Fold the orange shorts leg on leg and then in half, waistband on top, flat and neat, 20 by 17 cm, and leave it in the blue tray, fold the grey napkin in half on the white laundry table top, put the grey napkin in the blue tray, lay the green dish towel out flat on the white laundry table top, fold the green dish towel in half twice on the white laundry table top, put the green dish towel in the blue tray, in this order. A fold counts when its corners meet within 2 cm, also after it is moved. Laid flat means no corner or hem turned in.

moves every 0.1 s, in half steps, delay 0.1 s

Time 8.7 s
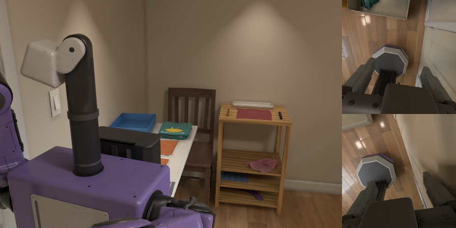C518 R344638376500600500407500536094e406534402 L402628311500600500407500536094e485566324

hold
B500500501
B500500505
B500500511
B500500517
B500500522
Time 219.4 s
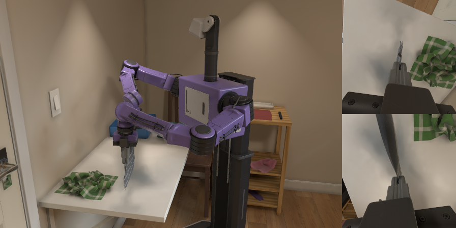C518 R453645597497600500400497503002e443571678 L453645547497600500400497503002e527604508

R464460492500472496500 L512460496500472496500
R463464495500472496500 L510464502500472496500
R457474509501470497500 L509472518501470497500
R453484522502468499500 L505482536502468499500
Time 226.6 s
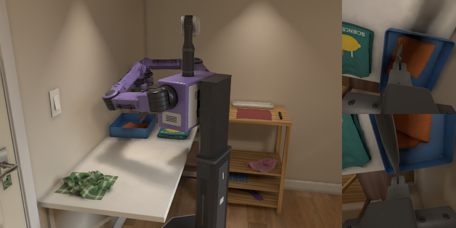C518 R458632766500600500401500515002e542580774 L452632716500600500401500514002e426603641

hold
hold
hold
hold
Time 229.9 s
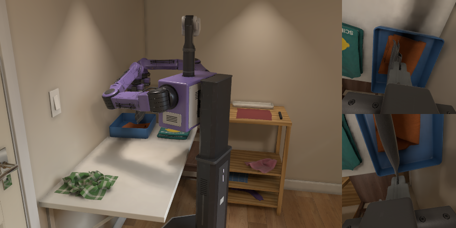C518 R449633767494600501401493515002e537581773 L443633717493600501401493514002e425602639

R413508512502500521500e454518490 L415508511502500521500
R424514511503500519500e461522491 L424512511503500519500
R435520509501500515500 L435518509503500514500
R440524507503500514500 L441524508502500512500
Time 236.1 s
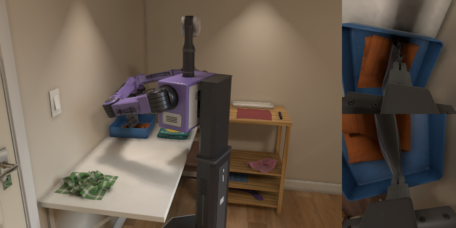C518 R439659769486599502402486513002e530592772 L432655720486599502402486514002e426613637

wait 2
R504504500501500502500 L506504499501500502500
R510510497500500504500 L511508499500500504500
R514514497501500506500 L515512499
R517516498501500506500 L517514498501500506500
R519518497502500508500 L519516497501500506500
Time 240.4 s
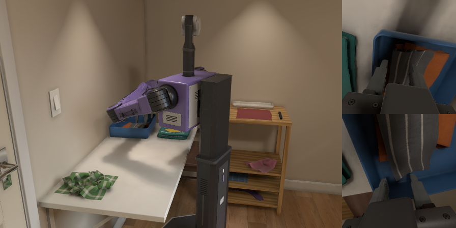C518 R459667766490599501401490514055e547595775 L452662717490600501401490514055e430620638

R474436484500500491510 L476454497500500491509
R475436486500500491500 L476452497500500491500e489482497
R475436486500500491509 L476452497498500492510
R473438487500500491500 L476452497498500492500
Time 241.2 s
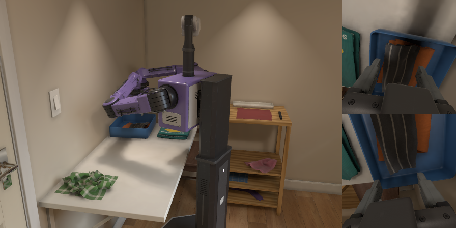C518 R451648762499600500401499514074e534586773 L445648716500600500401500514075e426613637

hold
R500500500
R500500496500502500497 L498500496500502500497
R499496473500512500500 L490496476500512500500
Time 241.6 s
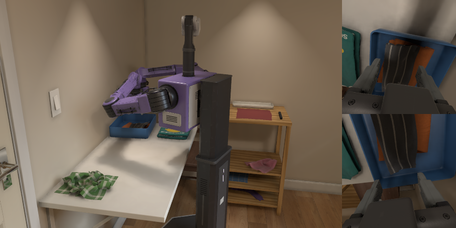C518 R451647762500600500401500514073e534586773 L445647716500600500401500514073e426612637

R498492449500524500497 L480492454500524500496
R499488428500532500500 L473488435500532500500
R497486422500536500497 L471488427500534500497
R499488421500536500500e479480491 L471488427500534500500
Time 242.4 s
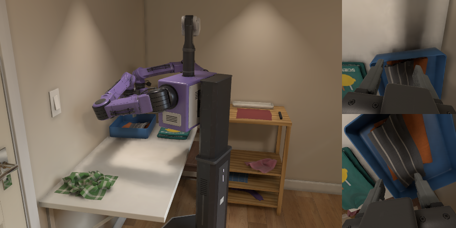C518 R450644740500600500411500546059e529580771 L437644697500600500411500546059e417609619

R499488421500536500497 L471488427498536501497
R500488423500536500500 L472488429498536501500
R498488424499536498497 L472488429500534500497
R498488424499536498500 L472488429500534500500
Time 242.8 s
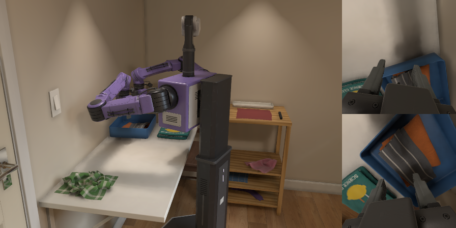C518 R450642727500600500423499564053e523576768 L432642685500600500423500564053e414607606

R497488422500536500496e464474474 L471488427500536500497e498488424
R497490422498534501500 L471488427497536499500
R498490424498534501497 L472490429497536499497
R498488424498536501500 L472490429498534501500
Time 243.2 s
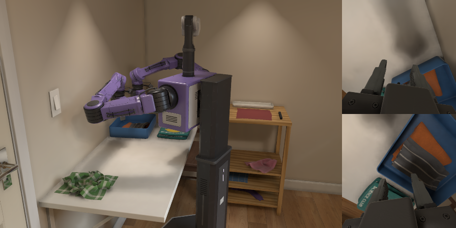C518 R449640714500600500438500579046e517571763 L426640672500600500439500579047e413604593

R500488428500534500500 L474490433500534500500
R499492446500524500500 L481492451500524500500
hold
hold
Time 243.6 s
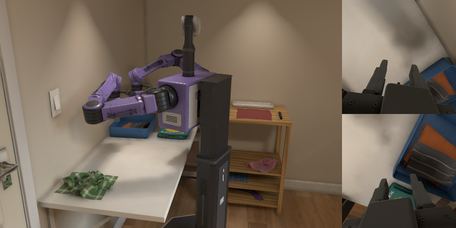C518 R449639702500600501453499588046e511565757 L422639662500600501454499589047e415601580

hold
hold
R502498499
B496500502
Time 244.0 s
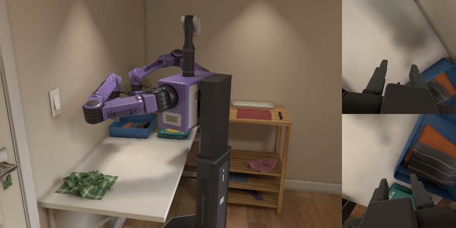C518 R449639703500600500454500589046e511565756 L422639662500600500454500589047e415601580

B486500508
B471500517
B456499526
B445498532
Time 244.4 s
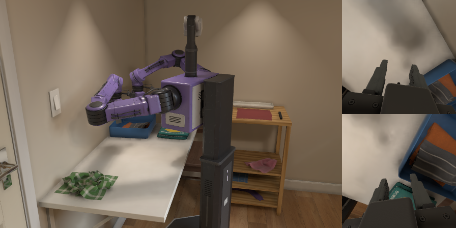C518 R453639697500600500451501587046e513565753 L427639655501600500451501587047e421601575

R505496493 L507494492 B440498535
B440498533
B444498531
B453499526
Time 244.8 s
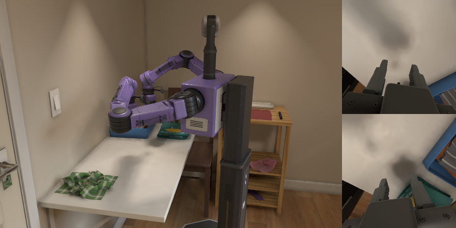C518 R468638677500600500444500583046e523565738 L446638634500600500444500583047e448601552

B466499518
R497502504 L496502505 B482500510
B495500507
R494504505 B503500512
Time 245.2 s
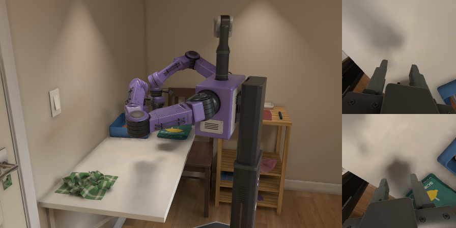C518 R479638666499600500439499579046e530565730 L460638621499600501439499579047e466601540

B507500525
L501500497 B509500540
R501498493 B510500552
L501500493 B512501562
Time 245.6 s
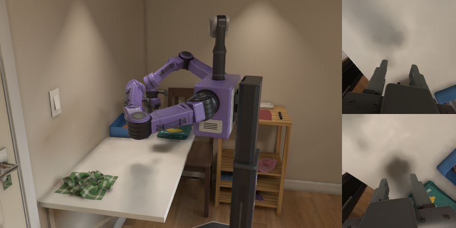C518 R473639660500600500433500574046e522565728 L457638614500600500433500574047e469601535

B514501570
B516501575
B517501579
R501498497 B518501582
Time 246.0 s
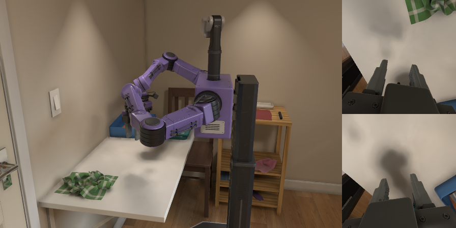C518 R461639641500600500420500559046e497565718 L455639593500600500420500559047e483601518

B518501582
L502500499 B517501580
B515501575
R501500502 B514501568
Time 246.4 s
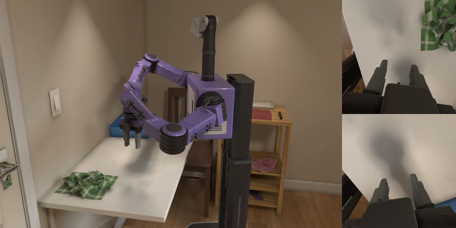C518 R453639617500600500408500539046e470565700 L458639569500600500408500540047e502601502

B513501559
B511501549
R499500503 L499500503 B508500537
B505500523
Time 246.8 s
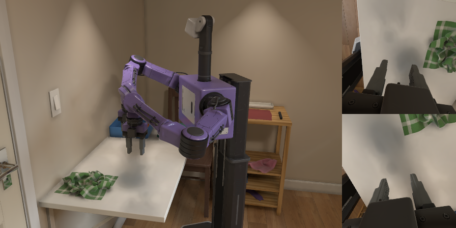C518 R450639599500600500403500524046e452565683 L463639552500600500403500524047e519601494

L500498504 B502500510
R500498504
L499498503
hold
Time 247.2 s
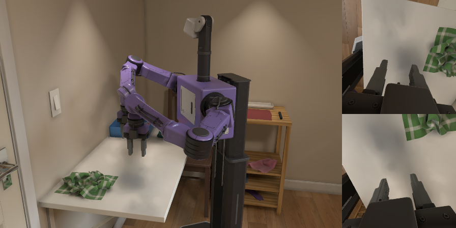C518 R450638597500600500402500521046e449565678 L464639550500600500402500521047e523601492

R500500500
hold
hold
hold
R487516493 L472516494
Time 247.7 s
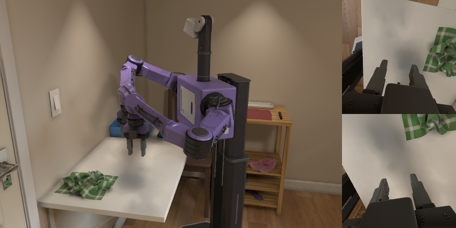C518 R450638597500600500402500521046e449565679 L464639550500600500402500521047e523600492

R474532484 L446530488
R463544477 L423544482
R459548474 L418548482
R461546473 L416548483
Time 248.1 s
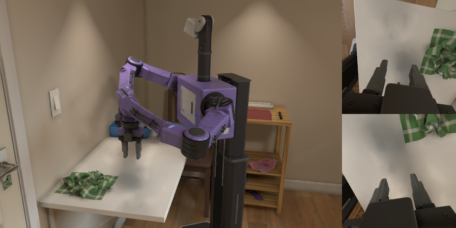C518 R447642595500600500402500521046e448567676 L457642549500600500402500521047e519602494

R462546475e490536472 L418546482
R462546475e490540472 L418546482
R462548475e490542473 L418548482
R460546476 L416548483
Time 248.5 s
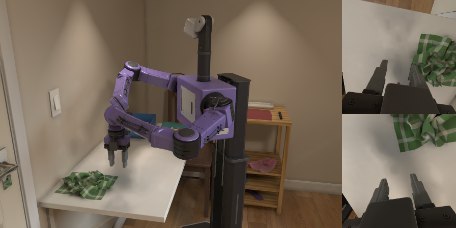C518 R440650590500600500402500521046e446573671 L443650545501600500402500521047e512604499

R463546477 L419546484e456524541
R468544478 L432544486e463522537
R476544481 L448544491
R478544484 L459544495
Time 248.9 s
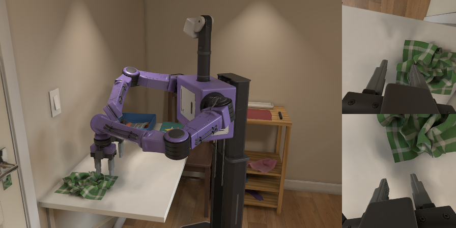C518 R434658586500600500402500521046e445579666 L430658543501600500402501521047e504607505

R481544485 L464544496
R481544485 L464544496
R483540484 L467542497
R487528489 L476528497
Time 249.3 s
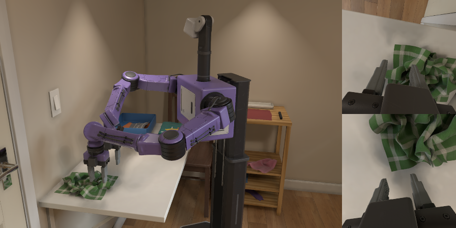C518 R430666583500600500402500521046e445584662 L423666542500600500402500521047e501610510

R495514494
L497504499
hold
hold
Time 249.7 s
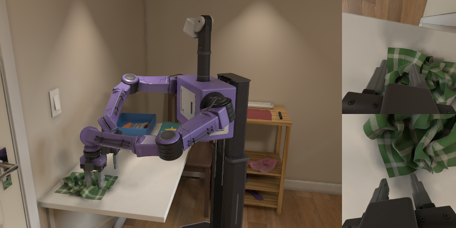C518 R428670582500600500402500521046e445587659 L420670541500600500402500521047e499611513

R500520500e499516498 L499520498
R500542500e499530494 L499540498
R501560502e499540494 L498558496
R501560502 L498560496
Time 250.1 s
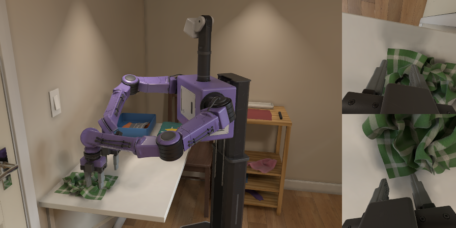C518 R429672582500600500402500521046e445589659 L420672541500600500402500521047e499613513

R501546502 L499546498
R501532502 L500532500
R500518500 L500518500
R500514500 L502516499
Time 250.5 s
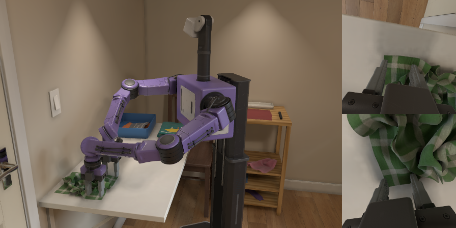C518 R429681582500600500402500521046e445594658 L420681541500600500402500521047e499616515

R500514500 L500514500
R500514500 L500514500
hold
hold
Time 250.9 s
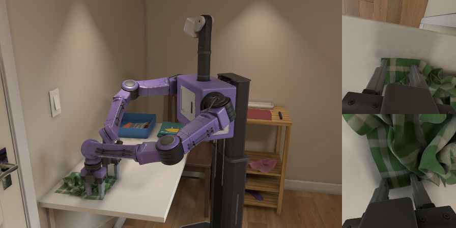C518 R429683582500600500402500521046e445595657 L420683541500600500402500521047e499617515

hold
hold
R500508500502500499495 L500508500500500500494
hold
hold
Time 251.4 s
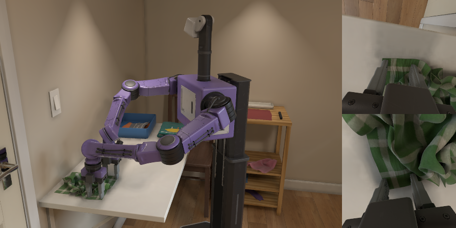C518 R429683582500600500402500521041e445595657 L420683541499600500402499521041e499617515

hold
R498508501500500500496 L500508500499500498496
hold
hold
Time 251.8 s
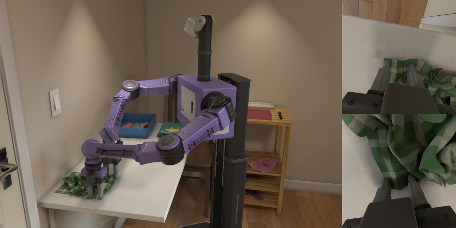C518 R429683582500600500402500521037e445595657 L420683541499600500402499521037e499617515

hold
R498508501500500500496 L500508500502500499496
hold
R498508501500500500495 L500508500500500500496
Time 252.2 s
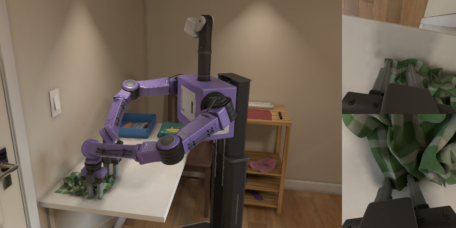C518 R429683582500600500402500521034e445595657 L420683541500600500402500521033e499617515

hold
R498508501502500499496 L499508498499500498495
hold
R498508501502500499496 L499508498501500497496
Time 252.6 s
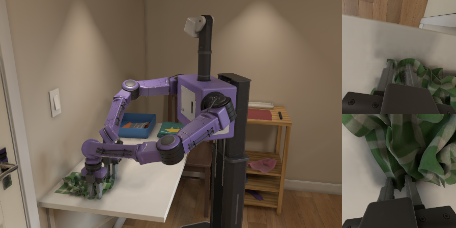C518 R429683582500600500402500521025e445595657 L420683541500600500402500521025e499617515

L499508498500500500500
R498508501500500500495 L500508500500500500496
hold
hold
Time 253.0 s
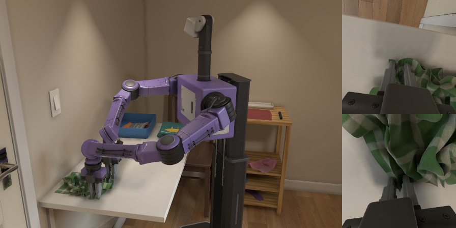C518 R429683582500600500402500521017e445595657 L420683541499600500402499521018e499617515

R498508501500500500496 L500508500499500498495
hold
hold
hold
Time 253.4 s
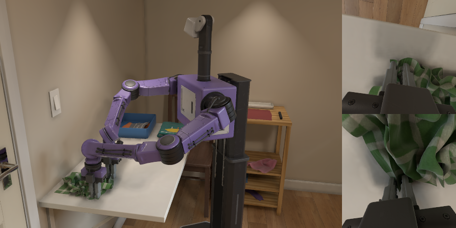C518 R429683582499600500402499521014e445595657 L420683541500600500402500521013e499617515

R500508500502500499493 L499508498502500499494
R500508500502500499493
R498510501502500499495 L501508497500500500495
hold
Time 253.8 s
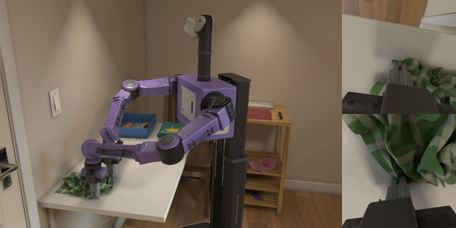C518 R429683582499600500402499521004e445595657 L420683541500600500402499521005e499617515

hold
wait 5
R500492504 L502492499
R502476508 L504476498e501494493
R505462509 L504460498e501486488
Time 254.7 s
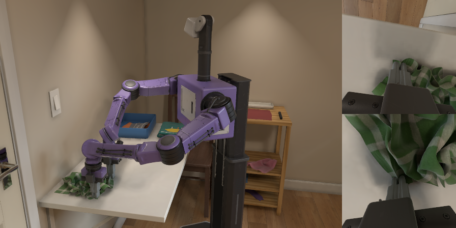C518 R429683582500600500402500521003e445594657 L420683541499600500402499521003e499617515

R507450510 L504450500e501482488
R511444517 L507442505e500474487
R510438524 L507438510e499474489
R510436528e496462540 L507434512
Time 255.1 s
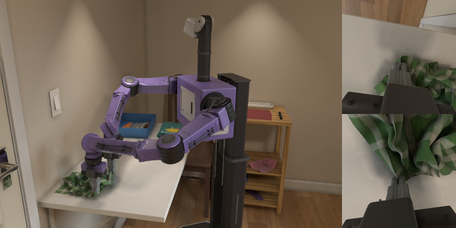C518 R430676584499600500402499521003e445589660 L420676541499600500402500521003e500614513

R511434530e498460544 L507434514
R513434529e501460540 L510434515
R513432529e502462538 L510434515
R513434529e504460538 L510434515
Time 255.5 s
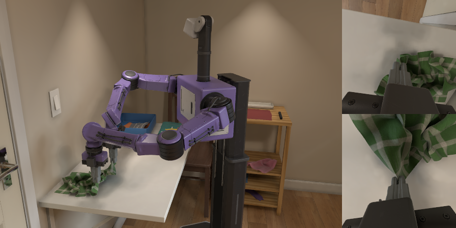C518 R432664589499600500402500521003e444582668 L422664543499600500402499521003e500610511

R511434530e506460537 L508432511
R511434530e508460537 L509434513
R511434530 L509432513
R513434529 L508434516
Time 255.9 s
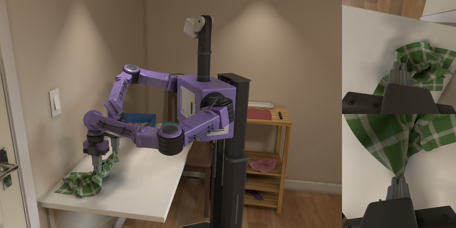C518 R434653594499600500402499521003e445575674 L423653545499600500402499521003e499604510

R513434529 L508434516
R513434529 L507434514
R510436528e513470534 L509436513
R508456520 L507456510
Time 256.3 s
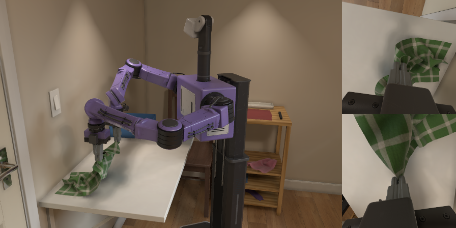C518 R436642599499600500402499521003e447568680 L425642548499600500402499521003e499598509

R503476510 L505478504
hold
L499500498
hold
